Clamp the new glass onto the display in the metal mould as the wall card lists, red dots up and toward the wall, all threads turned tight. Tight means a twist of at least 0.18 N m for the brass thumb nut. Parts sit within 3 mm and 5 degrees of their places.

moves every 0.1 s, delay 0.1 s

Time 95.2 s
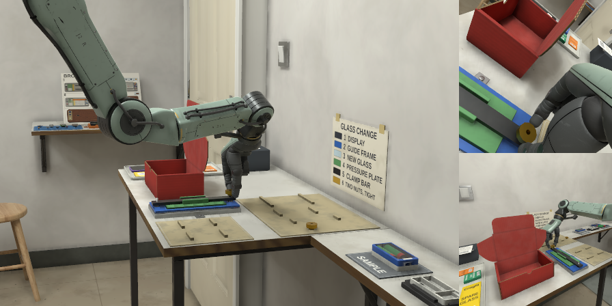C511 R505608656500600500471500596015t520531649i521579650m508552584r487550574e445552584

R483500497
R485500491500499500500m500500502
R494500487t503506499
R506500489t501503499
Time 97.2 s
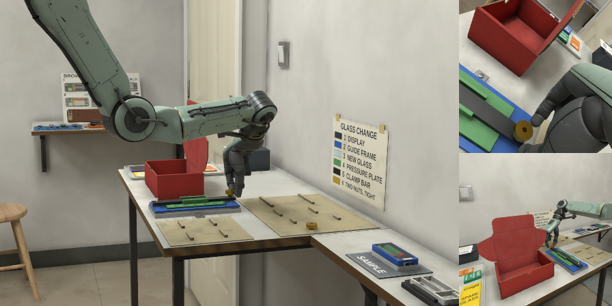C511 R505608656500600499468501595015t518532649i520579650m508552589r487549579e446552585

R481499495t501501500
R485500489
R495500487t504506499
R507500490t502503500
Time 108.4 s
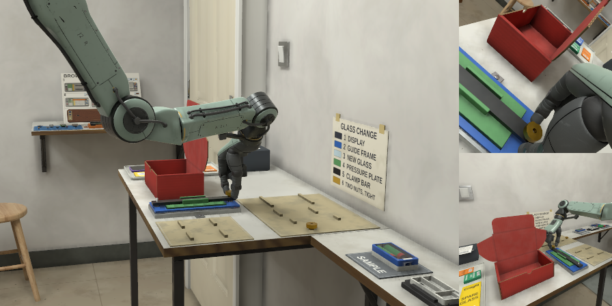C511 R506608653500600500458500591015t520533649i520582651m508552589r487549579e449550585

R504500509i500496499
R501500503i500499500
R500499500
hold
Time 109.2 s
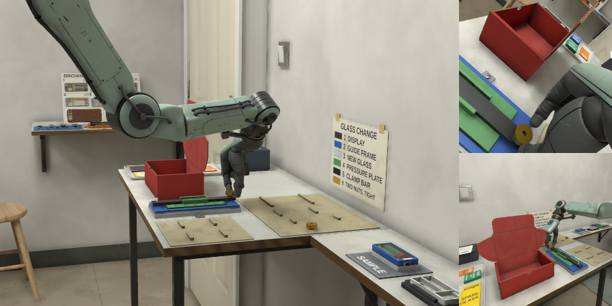C511 R504608657501600500458500591017t517530649i521579650m508552589r487549579e448550586

R482500490
R490500487500498500500t505506499
R501500487t504506499
R513500494500498501500t501502500
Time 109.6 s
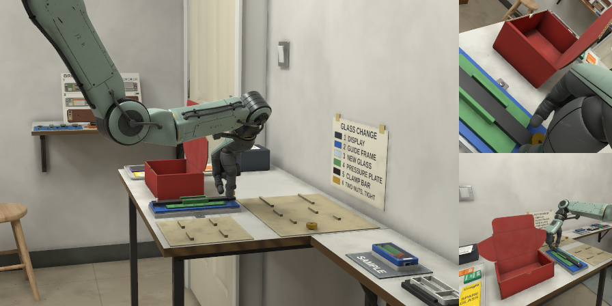C511 R500608652501600500455500589013t520533649i521579650m508552589r487549579e444553583

R519501503t499500500
R516500511499498500500t499499500
R509500514
R496500512500499500500i500496499
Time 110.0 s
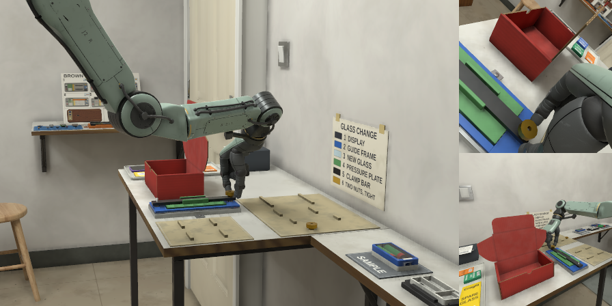C511 R507608655500600500452500588014t520533649i521580650m508552589r487549579e452548588

R486500505500498500500i500499499
R482499496
R483500489500498500500
R492500486t504506499
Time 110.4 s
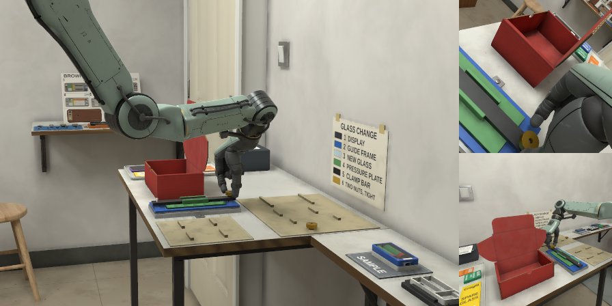C511 R501608654500600499450501587017t518529649i521579649m508552589r487549579e447551586

R503500488500498500500t503506499
R513501495t501502500
R519501504500498501500t500499500
R515500512500498500500
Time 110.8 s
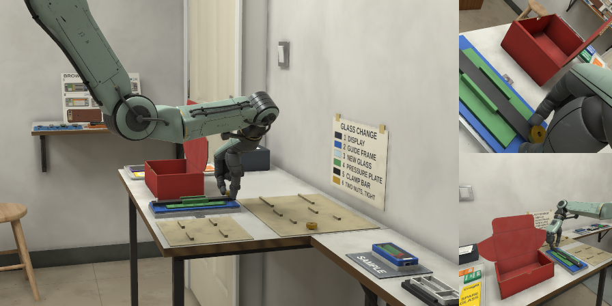C511 R504608652500600500447500585014t520534648i521583650m508552589r487549579e451549586

R508500515500499499500t499499500i499496500
R495499511500498500500
R486499504i500499500
R483500495500499500500
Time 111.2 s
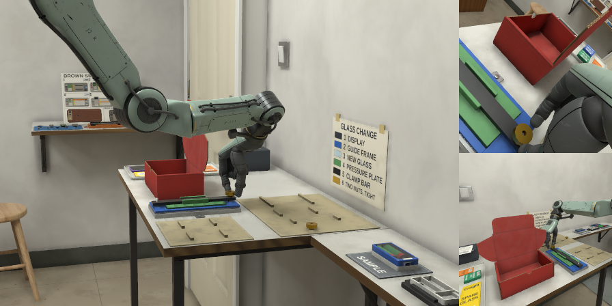C511 R504608657500600500445500584016t517530649i520579650m508552589r487549579e452548589

R484500488500498500500t503503500
R492501486500498500500t505506500i500501500
R504500488500498500500t504506499
R514500496t501502500
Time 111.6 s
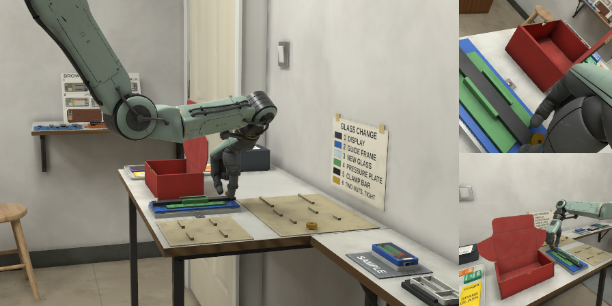C511 R501608651501600500443501582013t520533649i521579650m508552589r487549579e449550586

R518500505500498500500t499500500
R514500512500498500500t499499500
R506500516500499500500t499499500i500496500
R495500511500498500500i500496500
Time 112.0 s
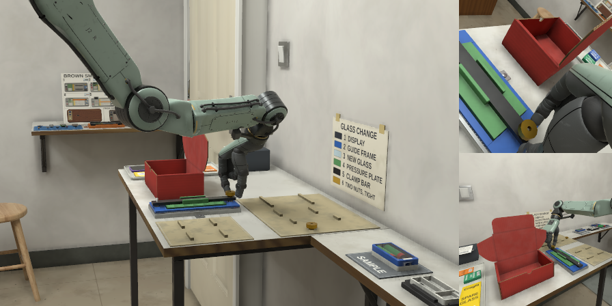C511 R506608656500600500441500580014t520533649i521581650m508552589r487549579e455545590

R486499504i500499500
R483500494500498500500
R485500486500498500500
R493501485t505506499
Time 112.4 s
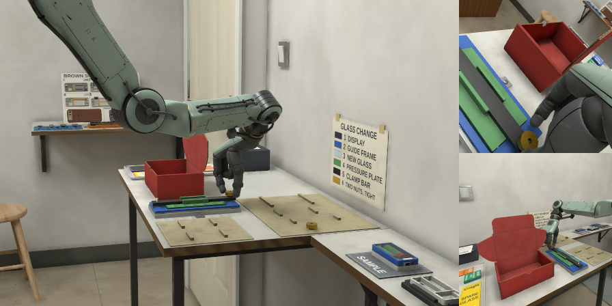C511 R501608654500600500438500579018t517529649i521579650m508552589r487549579e450549588

R504500488500499500500t504506499
R514500497500498500500t501502500
R518500506500498501500t499500500
R513500513500498500500
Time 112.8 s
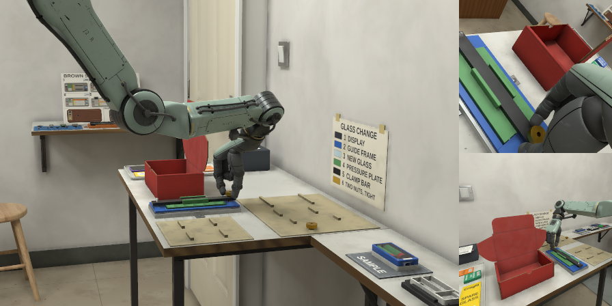C511 R504608652500600500436500577015t520534649i521583651m508552589r487549579e454546589

R506500516500498499500
R494500511i500497499
R485499503500498500500
R483499493500498500500
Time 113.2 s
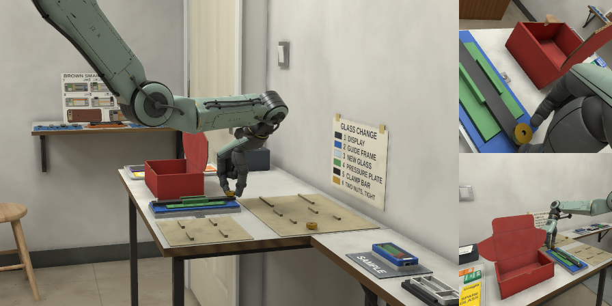C511 R503608657501600500434500575016t517530649i521579650m508552589r487549579e455545592

R486500485500498500500t503503500
R494501483t507506500
R505500488500499501500t505506500
R514500498500498501500t501502500
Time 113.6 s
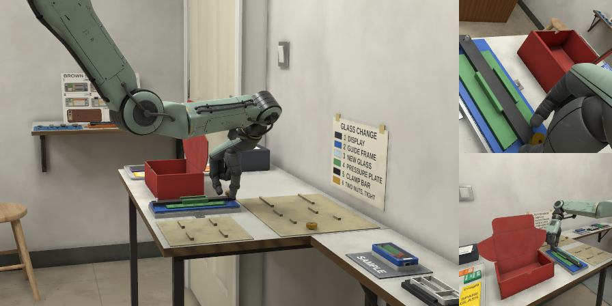C511 R501608651500600500432500573013t520533649i521579650m508552589r487549579e452547588

R518500508500498500500t499500500
R512500515499498500500t499499500
R506499516500498499500i499496500
R496500506500494500500
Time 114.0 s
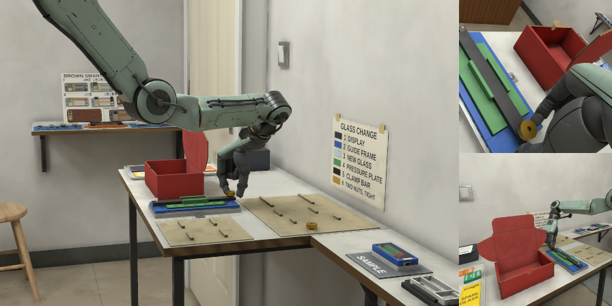C511 R506608656500600500429500571014t520533649i520580650m508552589r487549579e459541593

R491500495500489500500
R492500493500487500500
R496502495500487500500
R499502498500492500500
